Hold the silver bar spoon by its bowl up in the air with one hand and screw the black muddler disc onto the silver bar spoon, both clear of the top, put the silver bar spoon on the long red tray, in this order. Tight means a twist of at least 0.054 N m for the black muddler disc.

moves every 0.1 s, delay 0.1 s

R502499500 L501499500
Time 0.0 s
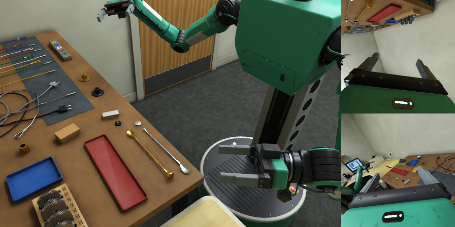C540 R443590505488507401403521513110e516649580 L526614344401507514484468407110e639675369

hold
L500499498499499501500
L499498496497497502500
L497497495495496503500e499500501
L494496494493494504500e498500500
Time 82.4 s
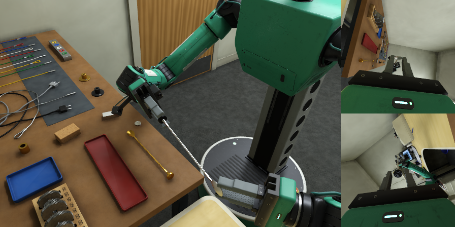C540 R494611375547500412524596513036e492655501 L522610325406499535500400499022e649652341

R500499501472500549500
R500499502473500549500
R500499502472500549500e508505493
R501498501472500549500
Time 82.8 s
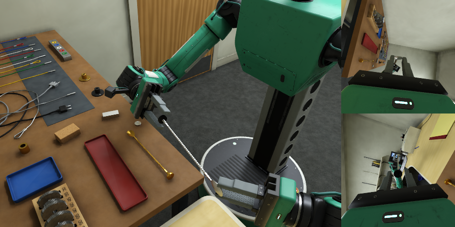C540 R493611375547501412453585476036e494658499 L522610325406499535500400499022e649652341

R501499501473500548500
R500499502472500549500
R500499502472500548500
R501499501473500549500e506503494
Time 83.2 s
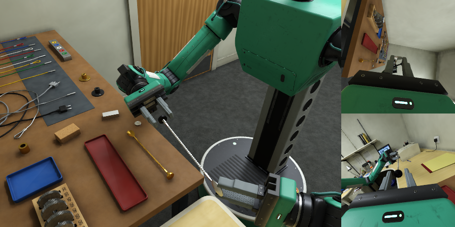C540 R494611375547500412415528455036e497659497 L522610325406499535500400499022e649652341

R501499501473500549500
R500499501473499549500
R500499502472499549500
R500498501472500549500
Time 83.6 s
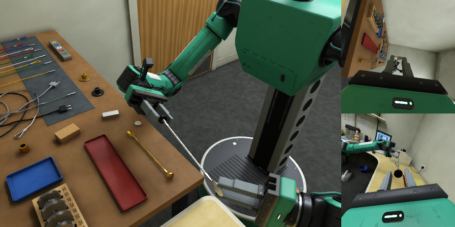C540 R494611375547501412430439462036e499660496 L522610325406499535500400499022e649652341

R500499501472500549500e504503495
R500499501474500547485
R501499502482500532500
R500499502490500517500
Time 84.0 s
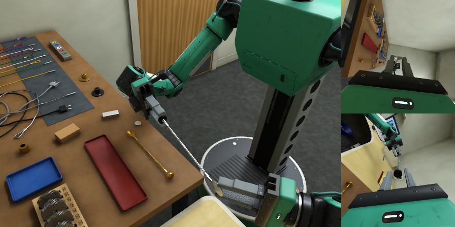C540 R493611375547500412492400495026e500661494 L522610325406499535500400499022e649652341

R500499502496500507500
hold
hold
hold
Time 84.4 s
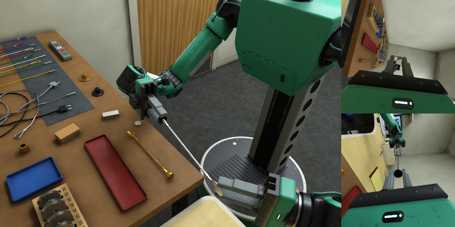C540 R494611375547500412508400504023e500661494 L522610325407499535500400499022e649652341

R500499501502500496500
R500499501506500489500
R500499502514500474500
R500499502522500460500e500499500
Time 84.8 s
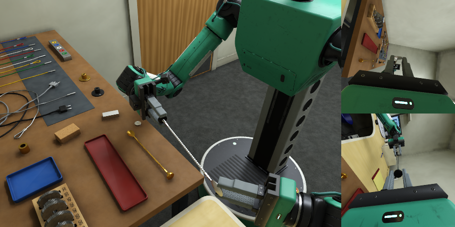C540 R493611375547500412496400498023e500661495 L522610325406499535500400499022e649652341

R500499502527500453500
R501499502528500451500
R501499502528500450500e497499501
R500499502527500451500
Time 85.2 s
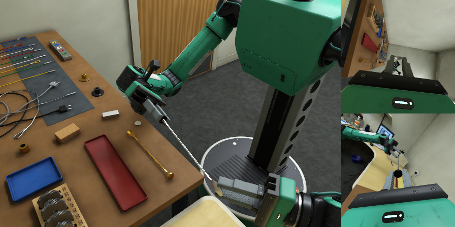C540 R494611375547501412441426468023e499660496 L522610325406499535500400499022e649652341

R500499501527500451500
R500499501528500451500
R500499502528500451500e497497502
R500499502528500451500
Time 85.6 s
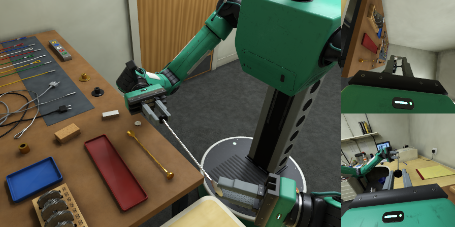C540 R493611375547500412412511453023e497660497 L522610325406499535500400499022e649652341

R501499502527500451500
R500499502527501452500
R500499502528501451500e495497503
R500499502527500451500
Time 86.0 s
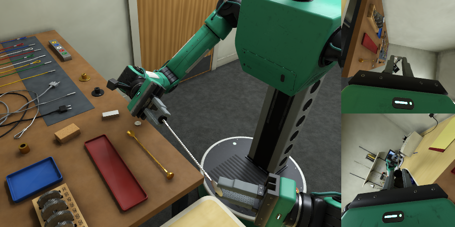C540 R494611375547500412448581473023e495658499 L522610325406499535500400499022e649652341

R500499501527500451500
R500499501527500451500
R500499502528500451500
R500499502528500451500e494494504
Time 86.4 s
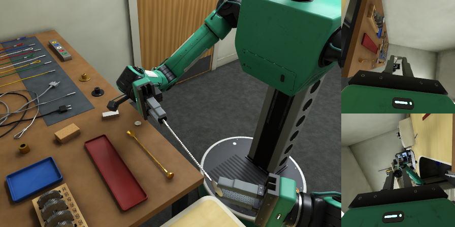C540 R494611375547500412519598510023e493657500 L522610325406500535500400499022e649652341

R500499502528500451500
R501500502528500451500
R500499502527500452500
R500499502525500455513e493494504
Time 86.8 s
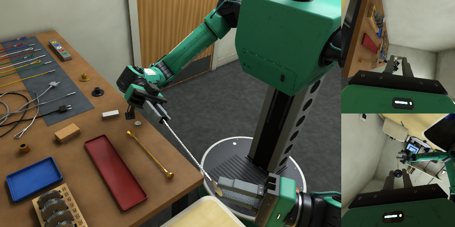C540 R494611375547500412577550541023e490654503 L522610325406500535500400499022e649652341

R500499502519500467500
R501499501510500483500
R501498501501500497500
R500499501495500509500
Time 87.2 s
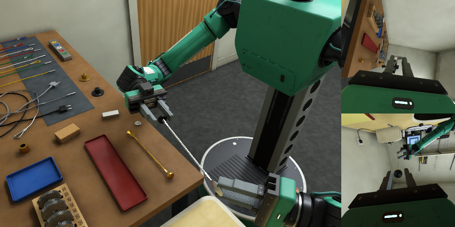C540 R494611375547500412588506547036e487651505 L522610325406499535500400499022e649652341

R500499501486500526500
R501498501477500541500
R501499502473499548500e511510491
R501499502473499548500
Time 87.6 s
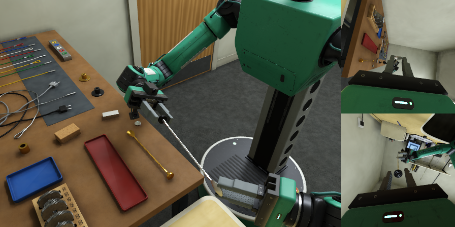C540 R494611375547500412575553540036e489653504 L522610325406499535500400499022e649652341

R500500501472500549500
R500499501472500549500
R500499501473500548500
R500499501473500548500
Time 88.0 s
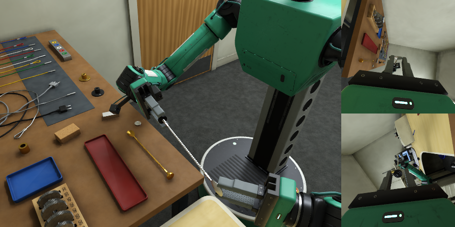C540 R494611375547501412515599508036e492656501 L522610325406499535500400499022e649652341

R501499501472500549500e508506493
R501499502472500549500
R500499502473500548500
R500499501473500549500
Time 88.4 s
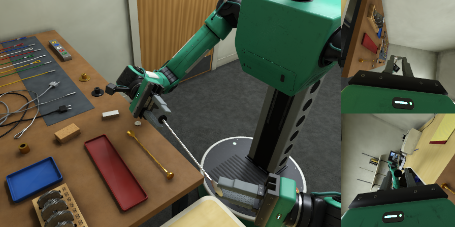C540 R494611375547500412446579471036e495658499 L522610325406499535500400499022e649652341

R500499501472500549500e507504493
R500499502472499549500
R501499502473500549500
R501499501472500549500
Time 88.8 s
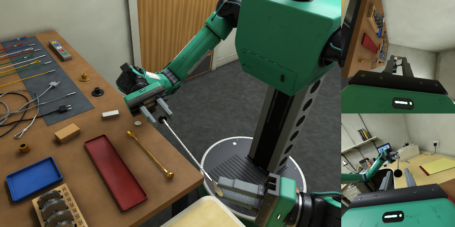C540 R493611375547501412412507453036e497660497 L522610325406499535500400499022e649652341

R500499501472499549500
R500499501473500549500e505503494
R500498502473500548500
R501499502472499549500
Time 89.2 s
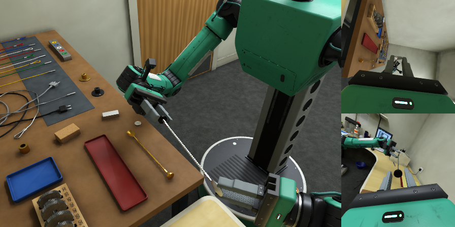C540 R494611375547501412436431466036e499661496 L522610325406499535500400499022e649652341

R500499501472500549500
R500499501474500546485
R501499502482500533500
R500499502490500518500e503501496
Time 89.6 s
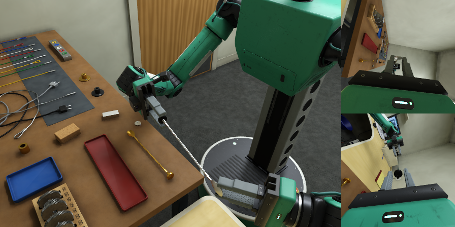C540 R494611375547500412491401495032e500661495 L522610325406499535500400499022e649652341

R500499501496500507500
hold
R501499502500500500497
hold
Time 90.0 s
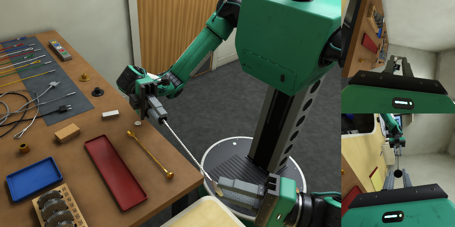C540 R494611375547500412508400504023e501662494 L522610325406499535500400499022e649652341

hold
R500499501
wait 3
R500499502510500481500
R500499502521500462500
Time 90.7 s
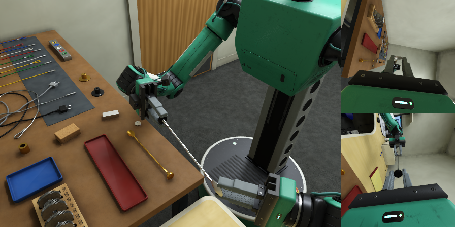C540 R494611375547500412508400504023e501662494 L522610325406499535500400499022e649652341

R500499502525500456500
R500499501525500455500e498498500
R500499501525500455500
R501499501525500455500
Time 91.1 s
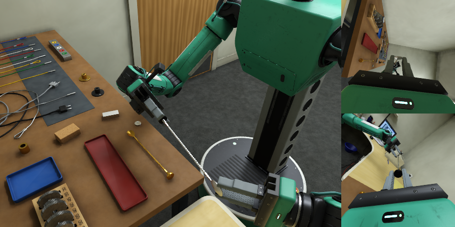C540 R493611375547500412450418473023e499661495 L522610325406499535500400499022e649652341

R501499502525500455500
R500499502525500455500e498498501
R500499502526500455500
R500499502526500455500
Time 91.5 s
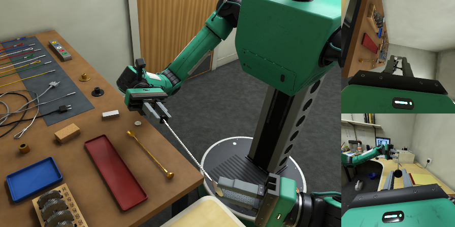C540 R494611375547500412413481454023e498660496 L522610325406499535500400499022e649652341

R500499502525500455500
R500499502525500455500e497499501
R501499501525500455500
R501499501526500455500
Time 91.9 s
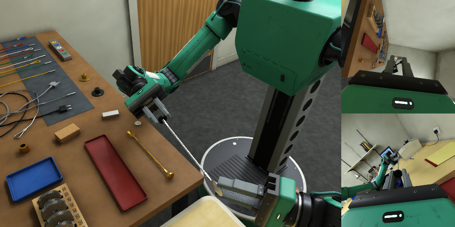C540 R494611375547500412426554461023e496659498 L522610325406499535500400499022e649652341

R500499502526500455500
R500499502525500455500e497497503
R500499502525501454500
R500499501525500455500
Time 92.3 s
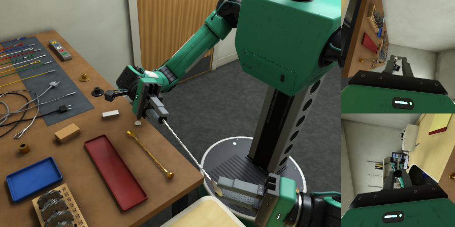C540 R494611375547500412472595486023e494657499 L522610325406499535500400499022e649652341

R500499501525500455500
R500499502525500456500e494495503
R500499502521500464500
R500499502516500472500
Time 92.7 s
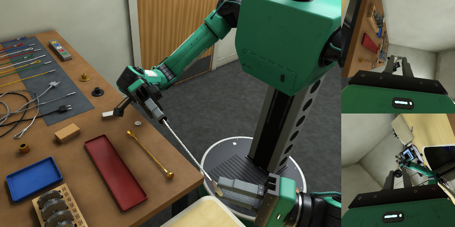C540 R494611375547500412546586524023e492656501 L522610325406499535500400499022e649652341

R501499502514500476500
R501499502514500476500
R500499502513500477500
R500499501513500477500e498498500
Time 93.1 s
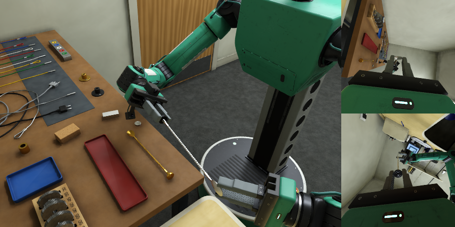C540 R494611375547500412575554539023e490654503 L522610325406499535500400499022e649652341

R500499502514500476500
R500499502513499478500
R500499502507499487500
R501499502502500495500
